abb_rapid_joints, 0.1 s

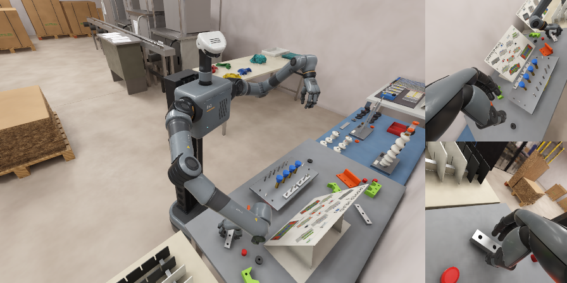R joints 64 57 -93 69 -83 93 3, 460 -315 30, 0 0 -100, -93 -36 0, 37, tips 17 21 124, 26 74 125, 6 74 125, -13 40 67. L joints 9 67 32 121 96 -100 -8, 451 379 409, 1 0 -100, -77 64 0, 32, tips 17 -22 123, 26 -71 124, 6 -71 125, -13 -40 66. Torso joints 729. Base. Camera 662 -725 898, -48 63 -61, 78 62 2
T_ROB_R: MoveAbsJ [64.0,57.3,-93.5,69.4,-83.0,93.2,2.5], vmax, fine, tool0;
T_ROB_R: g_MoveTo 36.7;
T_ROB_R: Set_thumb [16.5,20.5,123.8];
T_ROB_R: Set_index [26.0,73.7,124.7];
T_ROB_R: Set_middle [5.6,73.7,124.7];
T_ROB_R: Set_ring [-13.1,40.2,66.6];
T_ROB_L: MoveAbsJ [9.1,67.2,32.3,121.2,96.1,-99.5,-8.0], vmax, fine, tool0;
T_ROB_L: g_MoveTo 32.5;
T_ROB_L: Set_thumb [16.6,-22.2,123.2];
T_ROB_L: Set_index [25.7,-71.3,124.4];
T_ROB_L: Set_middle [5.6,-71.1,124.5];
T_ROB_L: Set_ring [-13.1,-40.5,66.4];
Set_torso [729.3];
Set_base [0.0,0.0,0.0];

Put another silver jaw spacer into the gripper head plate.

T_ROB_R: MoveAbsJ [63.2,56.4,-93.7,68.1,-83.3,92.3,2.1], vmax, fine, tool0;
T_ROB_R: g_MoveTo 36.6;
T_ROB_R: Set_thumb [16.6,20.4,123.8];
T_ROB_R: Set_index [25.7,73.9,124.7];
T_ROB_R: Set_middle [5.6,74.1,124.7];
T_ROB_R: Set_ring [-13.3,40.2,66.3];
T_ROB_L: g_MoveTo 32.4;
T_ROB_L: Set_thumb [16.5,-22.3,123.2];
T_ROB_L: Set_index [25.6,-72.2,124.1];
T_ROB_L: Set_middle [5.6,-71.6,124.8];
T_ROB_L: Set_ring [-13.2,-40.6,66.4];
